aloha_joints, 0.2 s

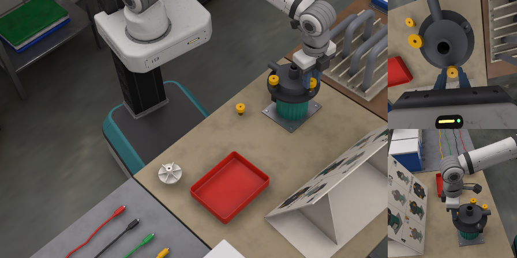R joints -16 43 58 0 78 -165, 707 187 175, 0 0 -100, -1 100 0, 26. Torso joints 462. Camera 1514 -575 1368, -56 27 -78, 53 84 -9
[-0.282, 0.758, 1.017, -0.004, 1.364, -2.873, 0.24, 0.462]

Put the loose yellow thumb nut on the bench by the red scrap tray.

[-0.278, 0.747, 0.992, -0.004, 1.399, -2.795, 0.14, 0.462]
